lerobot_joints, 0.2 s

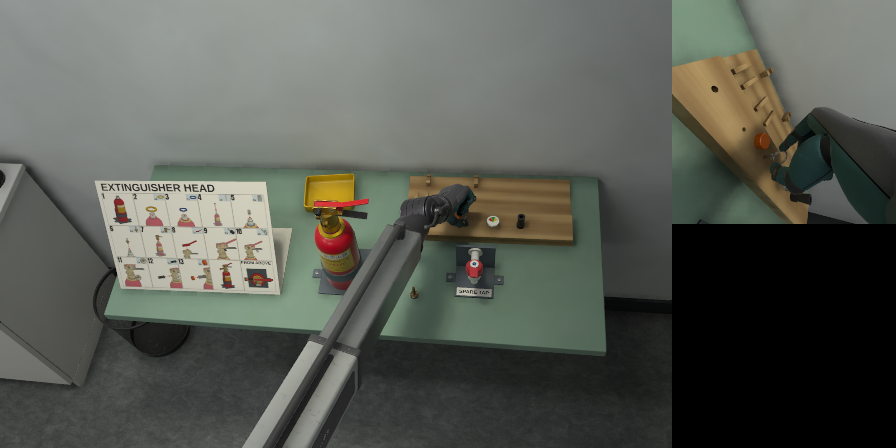R joints 6 72 310 -27 -30 -6, 923 -142 62, 9 -49 -87, 99 16 1, 4, tips 15 32 122, 16 67 123, 7 34 80, -8 30 72, -17 31 64. Torso joints 707. Base. Camera -26 -353 1557, 48 28 -83, 29 -94 -15
{"j1.pos": 5.7, "j2.pos": 71.9, "j3.pos": 310.3, "j4.pos": -27.3, "j5.pos": -29.6, "j6.pos": -6.2, "grip.pos": 4, "thumb_x.pos": 15.3, "thumb_y.pos": 31.6, "thumb_z.pos": 121.6, "index_x.pos": 15.6, "index_y.pos": 66.7, "index_z.pos": 122.7, "middle_x.pos": 6.6, "middle_y.pos": 33.8, "middle_z.pos": 80.2, "ring_x.pos": -8.2, "ring_y.pos": 29.6, "ring_z.pos": 72.3, "little_x.pos": -17.5, "little_y.pos": 31.1, "little_z.pos": 64.4, "t1.pos": 707.5, "forward.pos": 0.0, "left.pos": 0.0, "turn_left.pos": 0.0}

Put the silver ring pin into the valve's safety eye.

{"j1.pos": 6.1, "j2.pos": 73.2, "j3.pos": 294.4, "j4.pos": -25.1, "j5.pos": -28.0, "j6.pos": -7.4, "grip.pos": 0, "thumb_x.pos": 15.9, "thumb_y.pos": 36.5, "thumb_z.pos": 120.1, "index_x.pos": 16.2, "index_y.pos": 61.9, "index_z.pos": 121.9, "middle_x.pos": 6.5, "middle_y.pos": 33.7, "middle_z.pos": 79.5, "ring_x.pos": -8.3, "ring_y.pos": 29.2, "ring_z.pos": 70.4, "little_x.pos": -17.1, "little_y.pos": 30.9, "little_z.pos": 65.0, "t1.pos": 707.5, "forward.pos": 0.2, "left.pos": 0.1, "turn_left.pos": 0.0}
